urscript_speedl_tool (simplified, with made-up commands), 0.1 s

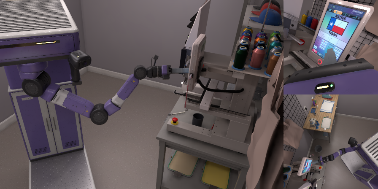R 269 622 1240, 100 -4 3, 0 -61 -79, 0. Camera 1950, 1 54 84, 100 -3 0

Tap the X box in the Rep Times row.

speedl(in_tool([-0.006, 0.009, 0.021, 0.00, 0.00, 0.00]), a=5)
rq_move(255)
